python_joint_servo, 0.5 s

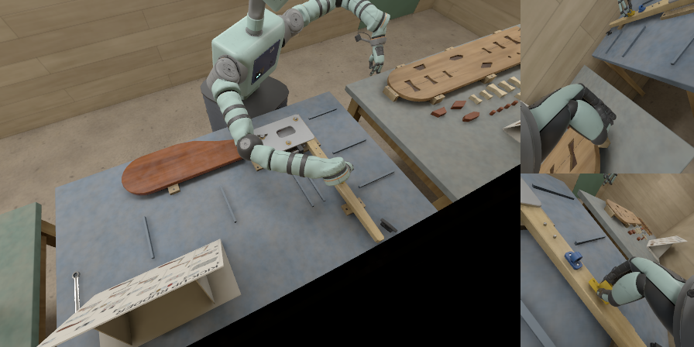R joints 71 50 -35 58 130 -98 -26, 630 -241 59, -4 6 -100, 29 95 5, 8, tips 15 36 103, 17 48 103, 3 64 105. L joints 57 94 -40 112 117 -63 13, 503 310 113, 0 0 -100, -78 62 0, 0, tips 17 -37 68, 14 -40 105, 5 -36 62. Torso joints 191. Base. Camera 679 -773 845, -32 41 -85, 81 59 -3
right.servo_j([1.247, 0.872, -0.614, 1.019, 2.267, -1.710, -0.456])
right.gripper.move(0.008)
right.move_thumb(0.015, 0.036, 0.103)
right.move_index(0.017, 0.048, 0.103)
right.move_middle(0.003, 0.064, 0.105)
left.servo_j([0.997, 1.632, -0.698, 1.955, 2.043, -1.091, 0.225])
left.gripper.move(0.000)
left.move_thumb(0.017, -0.037, 0.068)
left.move_index(0.014, -0.040, 0.105)
left.move_middle(0.005, -0.036, 0.062)
torso.move(0.191)
base.move(0.000, 0.000, 0.000)

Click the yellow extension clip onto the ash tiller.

right.servo_j([1.240, 0.847, -0.617, 0.984, 2.246, -1.701, -0.489])
right.gripper.move(0.000)
right.move_thumb(0.015, 0.050, 0.096)
right.move_index(0.017, 0.041, 0.101)
right.move_middle(0.004, 0.057, 0.103)
left.servo_j([1.004, 1.619, -0.702, 1.943, 2.041, -1.102, 0.227])
left.gripper.move(0.001)
left.move_middle(0.005, -0.036, 0.063)
